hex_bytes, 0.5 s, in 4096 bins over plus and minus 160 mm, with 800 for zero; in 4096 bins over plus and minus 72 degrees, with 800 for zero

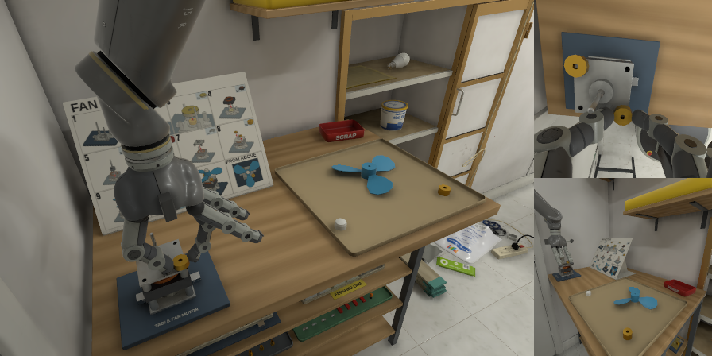R -160 376 363, 0 100 0, 89 0 45, 21, tips 0 -24 176, 30 124 158, 0 21 178, -30 121 160. Base. Camera 488, -3 55 84, 100 5 0

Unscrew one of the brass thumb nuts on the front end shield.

8017FC7F87FB8041A3F8C8008557DE8007658718007847CD800765885800800800
